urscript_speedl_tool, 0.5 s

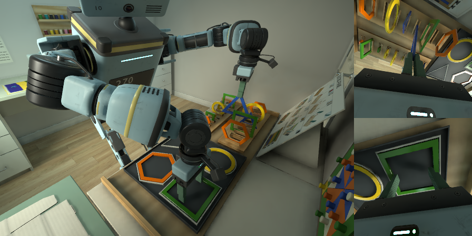R 39 420 306, 1 100 -1, -64 0 -77, 73. L 264 266 636, -1 100 5, -49 4 -87, 5. Base. Camera 1253, 0 51 86, 100 1 0

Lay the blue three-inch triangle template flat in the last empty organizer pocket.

speedl(in_tool([-0.057, -0.052, -0.065, -0.11, 0.36, -0.14]), a=5) # right
rq_move(85) # right
speedl(in_tool([-0.060, 0.079, -0.023, 0.21, -0.21, -1.23]), a=5) # left
rq_move(255) # left
set_base([0.000, 0.000, 0.000])
